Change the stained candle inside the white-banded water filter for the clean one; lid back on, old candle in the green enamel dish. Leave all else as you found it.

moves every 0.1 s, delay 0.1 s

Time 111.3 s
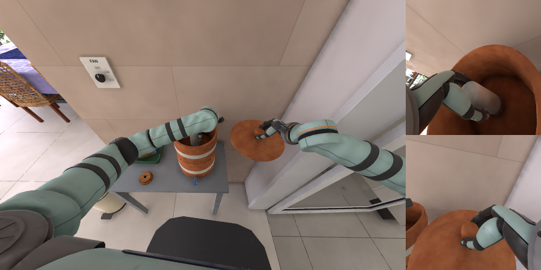C550 R553595331449582525545500589027t513519605i517560605m503557606e623569254 L489621353501600499571499430054t513494605i518428606m504428606e440590303 E507547

Lt500498500i500501500m500500499
L498499497500508501500t501488498i499508499m500503498
L498499497500529500500t502471493i499518497m500509497
L499498498500547500500t503459485i499527493m500514496
L498498498500554500500t503462486i499528493
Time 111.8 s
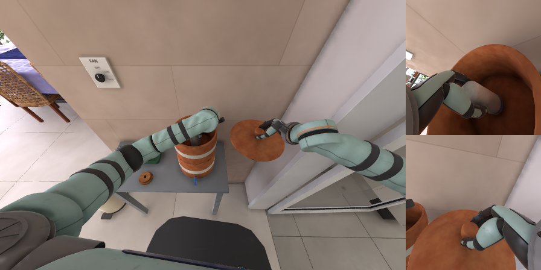C550 R553595331449582525545500589027t513519605i517560605m503557606e623569254 L489621353500600500559500419043t514487604i518431605m503432605e435591302 E507547

L498498499500555499500t504459484i499532491m501519496
L499498499500555499500
L499498499500554499500t504459483m501518496
L499499498499555499500t503461485i499528492m501516496
L499499498499555499500t503465488i499525494m501514497
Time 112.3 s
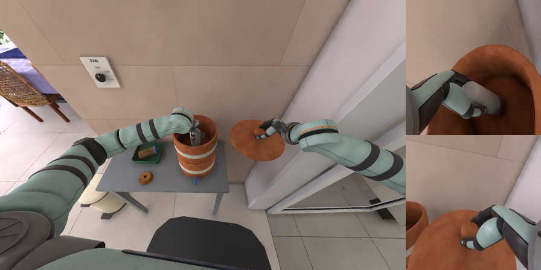C550 R553594331449582525545500589027t513519605i517560605m503557606e624569254 L490621353499600500462499407042t513487605i518433605m503433605e412582302 E507547

L499499498500554499500t502469490i500522495m501513497
L499499498500553499500t502471492i500520496m501511497
L499499499499554499500t502473493i500519496
L500499499499554499500t503474494i499518497m500510498
L500499498500554499500
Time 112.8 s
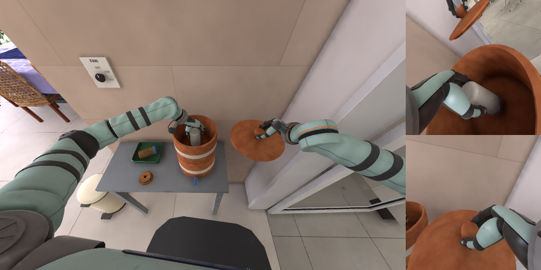C550 R553594331449582525545500589027t513519605i517560605m503557606e624569254 L489621353499600499400499495043t512488605i518433605m504433605e414576306 E507547

L500498498500546500500t501484497i499511498m500506499
L500498498500525500500t500497500i500502500m501501500
L500498498500508500500t499500500i501499500m501499500
Lt499500500i501498500m500498500
L499498498500492501500t499500500i500497500m500497500
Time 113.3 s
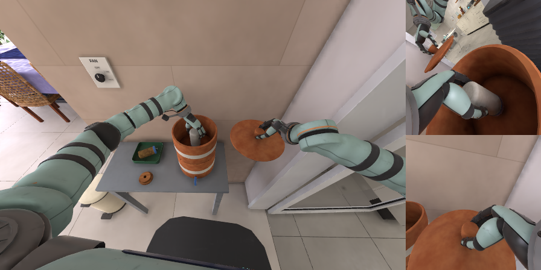C550 R553594331449582525545500589027t513519605i517560605m503557606e624569254 L489621353500600500411500546046t513491605i518432606m504433605e424574310 E507547

Rt502523492 L499499498500471501500t499501500i500497500m500496500
L499499498500453500500t500507499i500493500m500492500
L498498498501446500500t501508499
L498498498501446500500t501505500i500497500m500497500e472500487
L499498498501446499500t501500500i499500500
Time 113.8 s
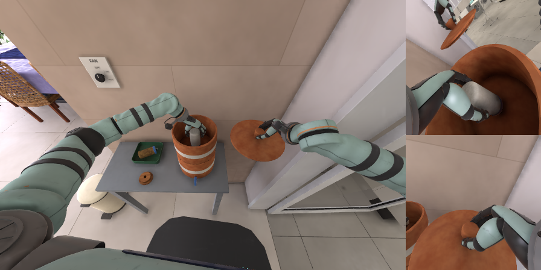C550 R553594331449582525545500589027t511519604i518560605m503558606e624569254 L489621353498600499403498478060t512498604i518425606m504425605e409575304 E507547

L500498498501446499500m500501500
L500498498501446499500m500501500
Rt504523493 L500498499501445499500t500499500i500501500
L500498499501445500500
L499498499501446501500
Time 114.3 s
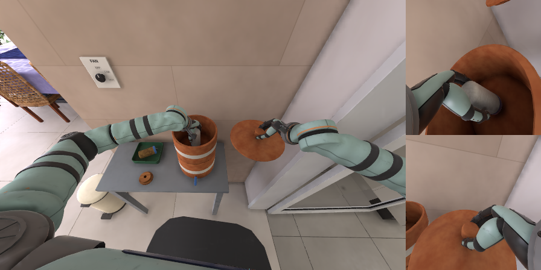C550 R553595332449582525545500589027t511519604i518560605m503558606e624569254 L489621353501600498458499409058t513496604i517425606m504425605e410578303 E507547

L499497499501445501500
L500497499501446501500
L500497499501449502500
L500497499501456502500t500496500i500502500m500503500e547515497
L500498499501473502500t500491500i500507500m500508500e535518491
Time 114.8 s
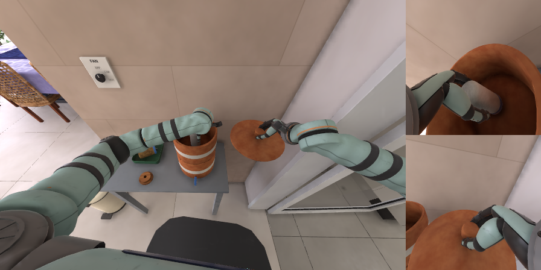C550 R553595331449582525545500589027t512519604i518560605m503558606e624569254 L489621353502600499554498416058t513496604i518426606m504426605e432585306 E507547

L499499498501490501500t500488500i500511500m500512500e520517490
Rt505523493 L497498498501497501500t500499500i500504500m500504500
L497498497501503501500t500491499i500505499m500502499
L498498497500522500500t501474495i499514498m500506498
L499498497500543500500t503459486i499525494m500512496
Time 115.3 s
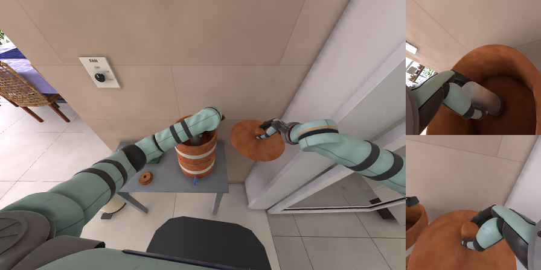C550 R553594331449582525545500589027t513519605i517560605m503557606e623569254 L489621353500600500572500431046t513490604i518432606m504432606e441591302 E507547

L498498498500553500500t503460485i499527493m500514496
L498498499500555499500t504459483i500531491m501518495
L498498499500555499500
L499498499500555499500t504459483
L499498499500555499500i498530492m500517496
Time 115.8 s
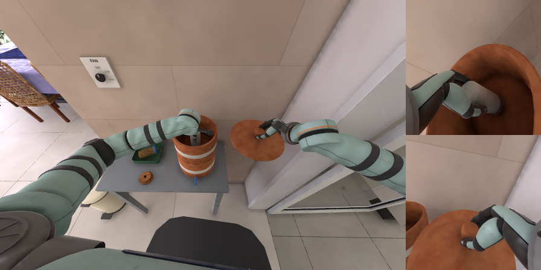C550 R553594331449582525545500589027t513519605i517560605m503557605e624569254 L490621353500600499478499403042t513486604i519432605m504432605e413582302 E507547

L499498498500555499500t503462485i497527493m500516496
L500498499500554499500t503465488i498524495m500514497
L499499499500554499500t503468489i499523495m501513497
L499498499500554499500t503469491i500522496
L500498499500554499500t503470491i500521496m501512498
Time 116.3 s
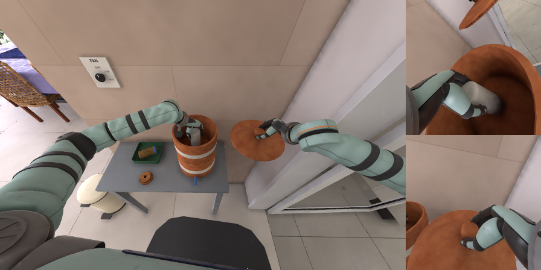C550 R553594331449582525545500589027t513519605i517560605m503557605e624569254 L489621353499600499409498459042t513487604i517432605m503432605e408576303 E507547

L500498499500554499500t502471492m501511498
L500498498500550499500i500520496
L501498498500531499500t502471492
L501498497500512500500
L500498497t502469491
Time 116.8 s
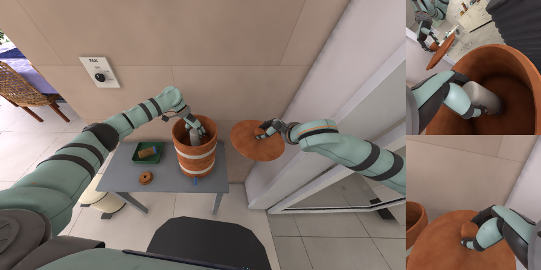C550 R553594331449582525545500589027t513519605i517560605m503557605e624569254 L489621353500600500410501544042t513488605i518433605m503433605e424574309 E507547

Lt502467490
Lt501474494i499515497m500508498
Lt500491499i499505499m500503499
Lt500501500i500499500m500499500
Lt500501500
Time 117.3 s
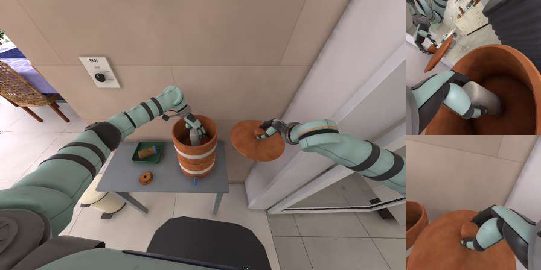C550 R553594331449582525545500589027t513519605i517560605m503557605e624569254 L489621353500600500411500546044t513489605i518433605m503433605e425574310 E507547

L499498498500496500500t500501500i501498500m500498500
L499498498500477501500t500501500i500497500m500497500
L499499499500457501500t500505499i500494500m500494500
L498499498501448500500t501507499i500493500m500493500
L498498498501446499500t500505500i500497500m500496500
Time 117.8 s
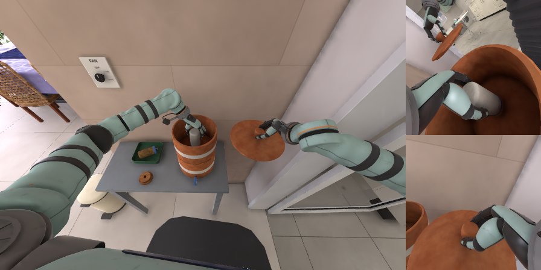C550 R553594331449582525545500589027t513519605i517560605m503557605e624569254 L489621353498600499400498504054t513494604i518428605m503428605e412575305 E507547

L499498498501446499500t500501500e479500490
L499498498501446499500i499501500
Rt502523493 L500498498501445499500t500498500
L501497499501446499500
L500498499501446500500
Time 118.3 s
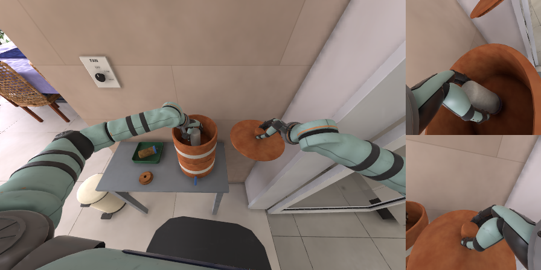C550 R553594331449582525545500589027t513519605i517560605m503557605e624569254 L489621353500600498444498417058t513496604i518426605m503425605e409577303 E507547

L499498499501445501500
L499497499502445501500
L500497499502446501500
L500497499501448501500
L500497499501451502500t500497500i500502500m500502500e550513499
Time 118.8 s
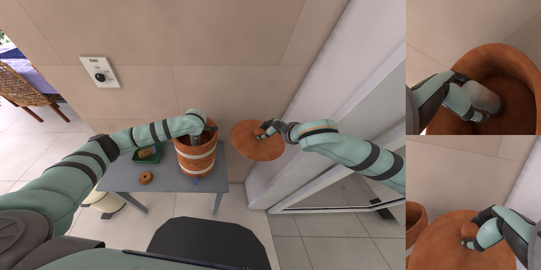C550 R553594331449582525545500589027t512519605i517560605m503557606e624569254 L489621353502600499532498405058t513496604i518426605m503425605e425583306 E507547

L500498499501467502500t500492500i500507500m500507500e539516493
L500498498501486501500t500488500i500512500m500512500e523517490
Rt505523493i499486496 Lt500496500i500502500m500501500
L498498497501501501500t501486498i500509499m500503499
L498498497501517501500t502470492i499519496m500508497
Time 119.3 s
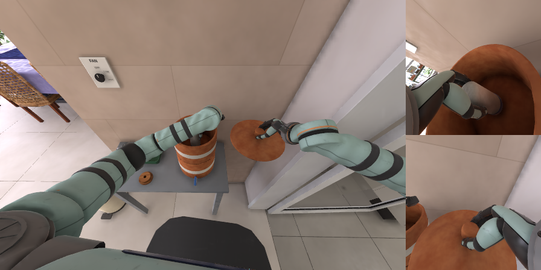C550 R553594331449582525545500589027t512519605i517560605m503557605e623569254 L489621353501600500574499432046t513489604i518431606m503431606e440590303 E507547

L498499498500537500500t504459485i499528493m501514496
L498498498500548499500
L498498498500552499500t504459483i500531491m501517496
L498499499500552499500
L499499499500552499500
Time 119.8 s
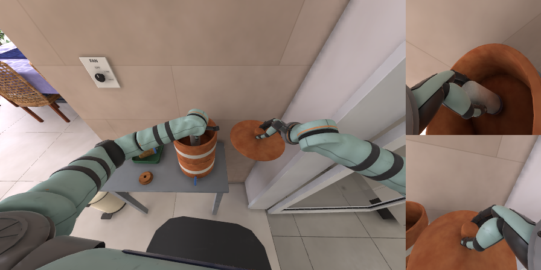C550 R553594331449582526545500589027t513519605i517560605m503557605e624569254 L489621353500600499517499401042t513486604i518431605m503432605e423586304 E507547

Rt502523493i500487496 L500499499500552499500t504460484i498530492m500516496
L500499498500552499500t504462486i498528493m500515497
L499499498500551499500t504465488i498525494m500513497
L499499499500551499500t504467490i499523495
L500500499500551499500t504469490m501512497
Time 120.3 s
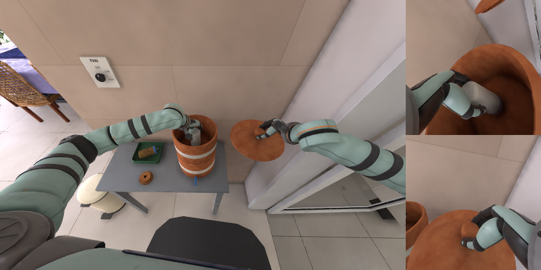C550 R553594331449582525545500589027t512519605i517560605m503557605e624569254 L489621353499600499428499430042t511486604i518432605m503432605e408578302 E507547

L500500499500550499500t504470491i499522495
L500499498500543499500i499521496m501511498
L501499498500533499500t503469491i499522495
L501500498500525499500t502467490i500524495m501511498
L500500497500521500500t500465489
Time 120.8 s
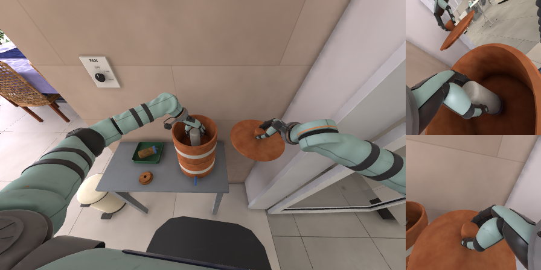C550 R553594331449582525545500589027t512519605i517560605m503557605e624569254 L489621353500600500400500509042t516487604i517432605m503434605e416576306 E507547

L500500496500519500500t498465489
L500500496500518500500t497466489
L500501496500516500500
L499501497500515500500
L499501497500511500500t492466489
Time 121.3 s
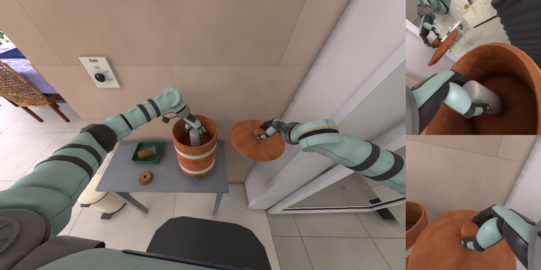C550 R553594331449582525545500589027t512519605i517560605m503557605e624569254 L489621353500600500408500539041t521487604i517432605m502435605e423574309 E507547

hold
Lt488467490i501523495m502508498
Lt487468490m502507498
Lt491471492i501520496m501506498
L499500497500501500500t495488498i501508499m501503499
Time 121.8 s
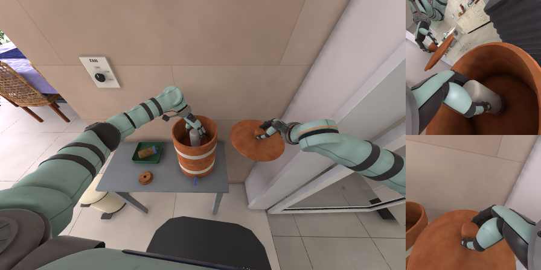C550 R553594331449582525545500589027t512519605i517560605m503557605e624569254 L489621353500600500410500544040t522487604i516432605m502435605e424574310 E507547

L499499497500500500500t500501500i500499500m500500501
Lt500501500i500499500m500499500
Lt500501500i500498500m500498500
Lt499501500i500498500m500498500
L499497498t499504500i500496500m500495500
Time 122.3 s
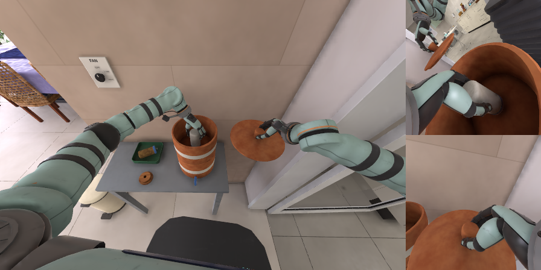C550 R553594331449582525545500589027t512519605i517560605m503557605e624569254 L489622353499600500410500543045t523489604i516430605m501434605e424574309 E507547

L499488498t495511500i501491500m501490500
L499475499t493513500i501489500m502488500
L499464499500495500500t493509500i501493500m502492500
R499496498 L498458498500488500500t495501500i501500500m501499500
R489495501 L495459497499484499500t497503500i501497500m500496500
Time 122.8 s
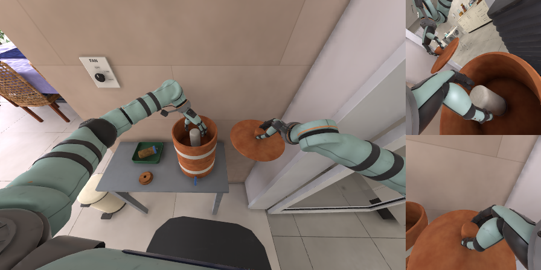C550 R553594331449582525545500589027t512519605i517560605m503557605e624569254 L489610353499600500408499539069t515501604i517419605m503421605e419568310 E507547

R477495505 L489464497498482499500t498508499i500492499m500490500
R466495508 L480475496496482499500t499510499i500491499m500489500
R459494511 L472488494495482499500
R456494511 L466498493494483498500
R455494511 L463503491493483498500
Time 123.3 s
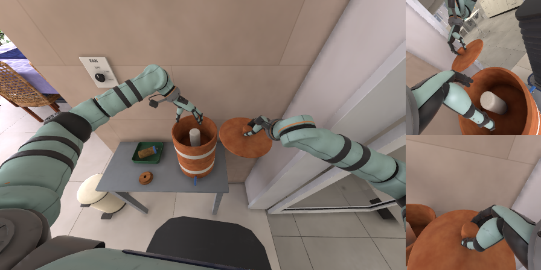C550 R540594336449582525545500589027t512519605i517560605m503557605e614574267 L482597351501600495400501509081t513510603i518411604m503411605e407563307 E507547

R456494510 L462505490493483498500
R458494510 L462505490493483498500
R458493510501500500500e462499527 L462505491493483498500
R458494511e461497524 L463506491493483498500
R460495511e462498520 L463506491493483498500
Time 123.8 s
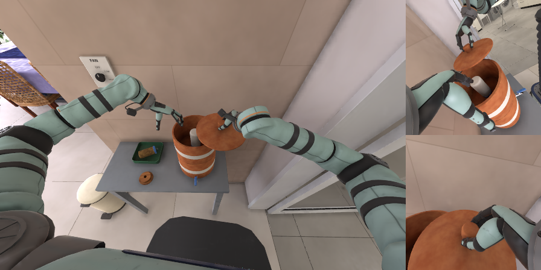C550 R514593344449582525545500589027t512519605i517560605m503557605e590577286 L460601347509598483404504473081t513511603i518411604m503411605e386562291 E507547

R462496510501500500500e463498517 L462506491493483499500
R466499508e467499513 L463505490493483499500
R472502507e472499509 L465505490493483498500
R477504505e476500506 L471504492494486498500
R482504504e480501504 L478502493495490499500
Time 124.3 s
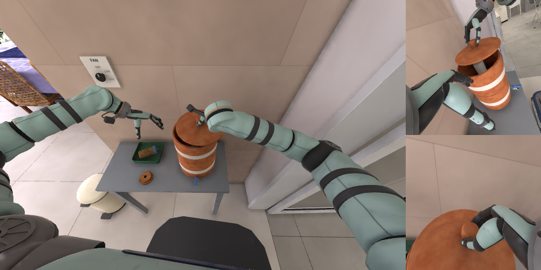C550 R496594350450583526545499589027t512519605i517560605m503557605e576576292 L442604343519595476416502445081t513511603i518411604m503411605e377558279 E507547

R490502502e488500502 L488500495497494500500
L497499497
hold
R503496498500500500500
hold
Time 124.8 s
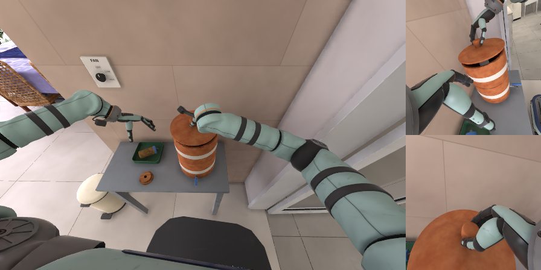C550 R490597351450582526545499589027t512519605i517560605m503557605e571577293 L435606341522594473423500437081t513511603i518411604m503411605e374557275 E507547

hold
hold
hold
R503495498 L503498499
hold
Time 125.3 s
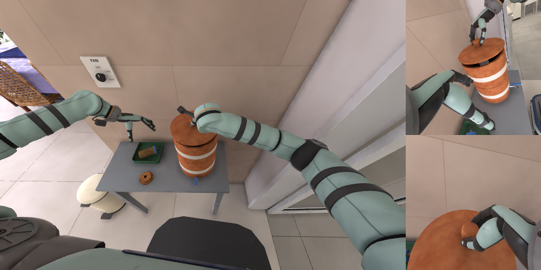C550 R490597351450583526545499589027t512519605i517560605m503557605e570577293 L435606341522594473422500437081t513511603i518411604m503411605e374556275 E507547

hold
hold
hold
R502501499
R503506499
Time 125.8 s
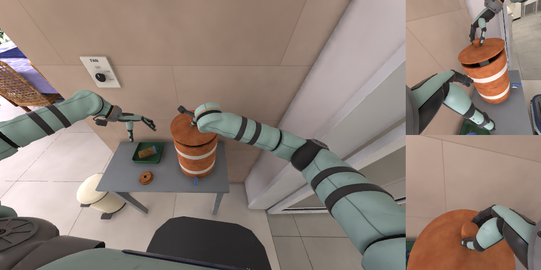C550 R490597352450583526545499589027t512519605i517560605m503557605e571577293 L436606342522594473422500437081t513511603i518411604m503411605e374557275 E507547

R503507499
R502505498
R501505498
R501504498
R502501498
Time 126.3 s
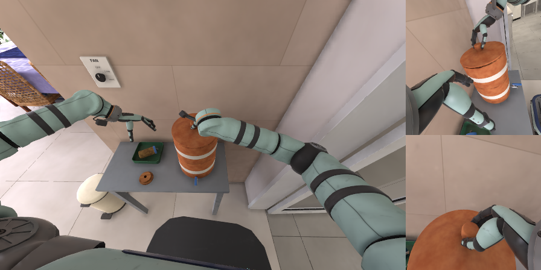C550 R491602352450583526545499589027t512519605i517560605m503557605e571579292 L436606342522594473422500437081t513511603i518411604m503411605e374557275 E507547

hold
L501498498
hold
R501499498t502517496i500490498m501492497
Rt501506499i500497499m500497499
R501499498t500499500i500501500m500501500
Rt500499500i500501500m500501500
Rt500498500i500502500m500502500
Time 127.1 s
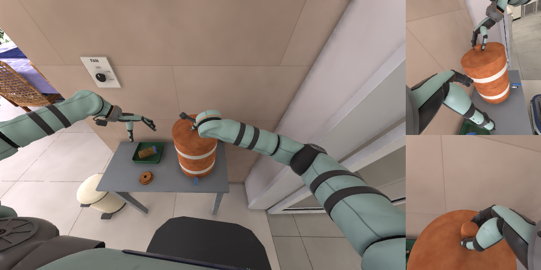C550 R491603352450583526545499589030t513517605i518562605m503558605e571580292 L436606342522594473422500437081t513511603i518411604m503411605e374557276 E507547

Rt500498500i499502500m500502500
R502497498t500494500i499506500m500507500
R506489496t500490500i500511500m500512500
R512481494t500498500i501503500m500504500
R517478491t500496500i501506500m500505500
R521480488501500501500t500493500i500509500m500508500e521493498
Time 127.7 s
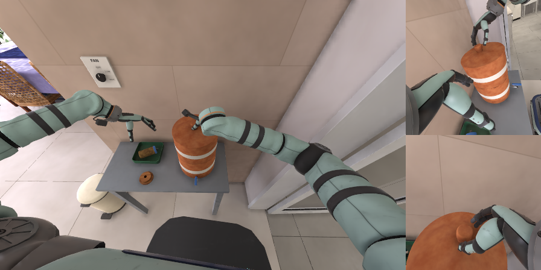C550 R494598350450582526545499589046t513510605i517570605m503568606e573579292 L436606342522594473422500437081t513511603i518411604m503411605e374557276 E507547

R529488484501501503500t500487499i500515500m500514499
R537495480502501505500t500484499i500515499m500517500
R542501477502501506500t500486499m500514500
R544504475502502506500t500491499
R544505475503502506500e545506466
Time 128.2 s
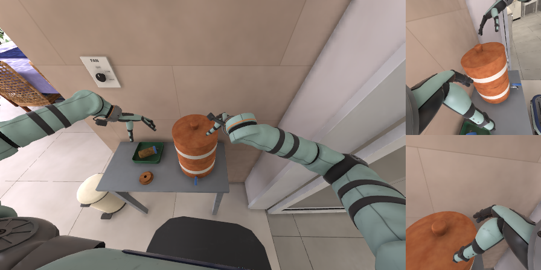C550 R514595339443577531547500588080t513491604i518589604m503588606e596582281 L436605342522594473422500437081t513511603i518411604m503411605e374557276 E507547

R542505476503502505500
R534504481502501504500
R524503486501500504500
R513501492
R505500496
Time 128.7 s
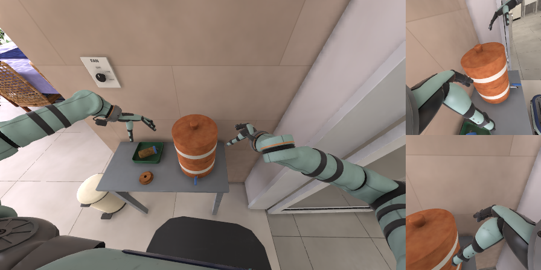C550 R529597331438571534548500587080t513490603i518589604m503589606e610583267 L435605342522594473422500437081t513511603i518411604m503411605e374557276 E507547

hold
hold
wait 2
R501499499
R501500500
hold
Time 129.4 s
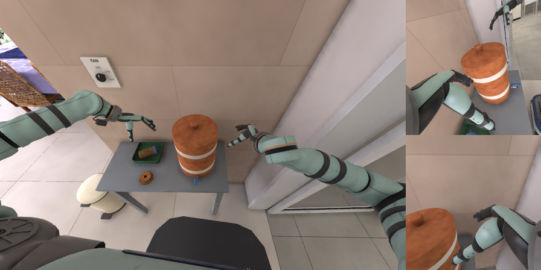C550 R529597331438571534548500588080t513490603i518589604m503589606e612583266 L436605342522594473422500437081t513511603i518411604m503411605e374557276 E507547

hold
hold
hold
hold
hold
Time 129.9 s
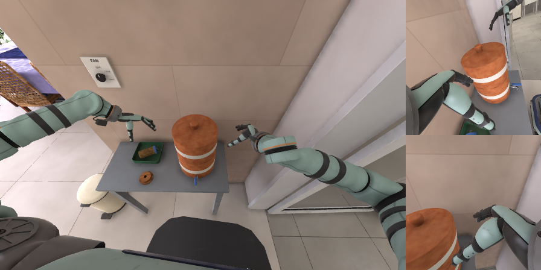C550 R530597331438571534548500587080t513490603i518589604m503589606e612583266 L436605342522594473422500437081t513511603i518411604m503411605e374557276 E507547

hold
hold
hold
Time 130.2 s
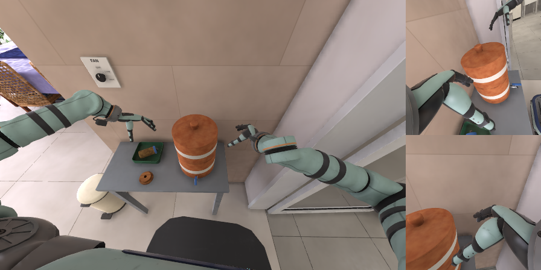C550 R530597331438571534548500587080t513490603i518589604m503589606e612583266 L436605342522594473422500437081t513511603i518411604m503411605e374557276 E507547

hold
hold
hold
hold
hold
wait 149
done
